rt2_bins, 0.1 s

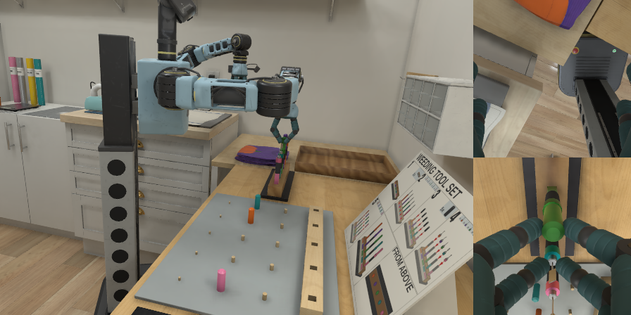R 464 -86 186, 0 0 -100, 90 -43 0, 13, tips 19 -13 131, 19 15 131, -19 11 130, -19 -10 130. L 363 268 299, 0 0 -100, 0 -100 0, 112, tips 19 66 131, 19 -66 131, -19 -66 131, -19 66 131. Base. Camera 39 -1192 466, 22 93 -29, 98 -21 6

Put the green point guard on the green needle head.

0 128 128 127 128 128 128 220 128 126 128 128 131 128 128 130 128 128 126 128 128 128 128 128 128 128 0 128 128 128 128 128 128 128 128 128 128 128 128 128 128 128
